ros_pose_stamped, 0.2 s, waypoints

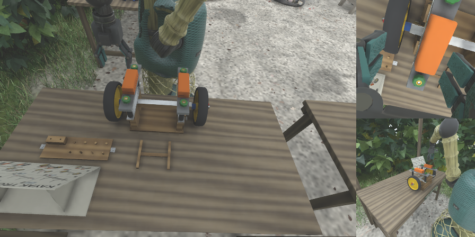R 165 -625 352, 0 0 -100, 82 57 0, 85. Base. Camera 653 -945 768, -29 50 -82, 81 59 8
pose: {position: {x: 0.1652, y: -0.6249, z: 0.3522}, orientation: {x: -0.462, y: -0.887, z: -0.001, w: 0.002}}
gripper: {position: 0.0845}
base: {forward: 0.0000, left: 0.0000, turn_left: 0.000}

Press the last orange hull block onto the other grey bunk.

pose: {position: {x: 0.1435, y: -0.6417, z: 0.3826}, orientation: {x: -0.462, y: -0.887, z: -0.001, w: 0.002}}
gripper: {position: 0.0851}
